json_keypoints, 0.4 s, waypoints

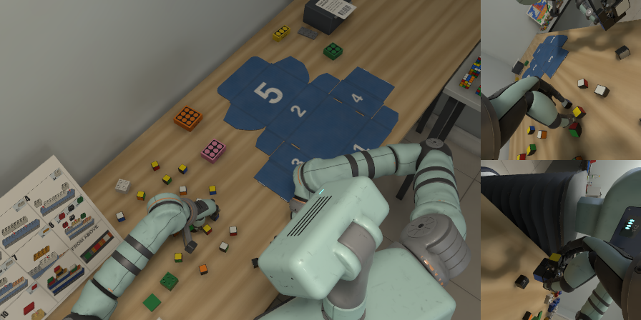R 293 -41 81, 9 71 -70, -99 15 2, 49, tips 13 8 104, 21 70 105, 5 70 105. L 463 67 60, 6 2 -100, -25 97 0, 18, tips 13 -18 105, 13 -60 105, 6 -36 62. Base. Camera -49 247 1185, 47 -26 -84, -49 -87 -1
{"right": {"points": [281.4, -126.0, 165.4, 326.8, -46.2, 80.7, 258.3, -35.8, 82.1], "thumb": [13.2, 7.9, 104.4], "index": [20.6, 69.9, 105.5], "middle": [4.8, 69.7, 105.2]}, "left": {"points": [455.6, 64.9, 179.6, 458.4, 85.5, 59.9, 467.7, 48.7, 59.8], "thumb": [12.7, -17.7, 104.6], "index": [13.1, -60.2, 104.9], "middle": [5.6, -36.4, 62.4]}, "base": [0.0, 0.0, 0.000]}

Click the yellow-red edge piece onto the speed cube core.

{"right": {"points": [291.7, -127.2, 152.4, 329.2, -46.1, 67.8, 275.3, -38.9, 68.3], "thumb": [20.1, 64.9, 75.2], "index": [17.1, 39.9, 97.4], "middle": [3.9, 38.7, 93.2]}, "left": {"points": [455.6, 65.0, 179.6, 458.4, 85.6, 59.9, 467.7, 48.8, 59.8], "thumb": [12.6, -17.8, 104.6], "middle": [5.6, -36.4, 62.0]}, "base": [0.0, -0.1, 0.000]}
